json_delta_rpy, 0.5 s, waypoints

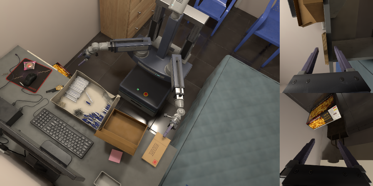R 436 -585 572, 44 -47 -77, 73 68 0, 80. L 675 398 754, 100 -7 0, 0 0 -100, 55. Camera 1231 308 2252, -45 -14 -88, -53 84 13

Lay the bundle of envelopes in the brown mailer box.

{"right": {"position": {"x": 0.1, "y": 0.0, "z": 0.0}}, "left": {"position": {"x": 0.0, "y": -0.1, "z": 0.4}, "grip": 0.01}}
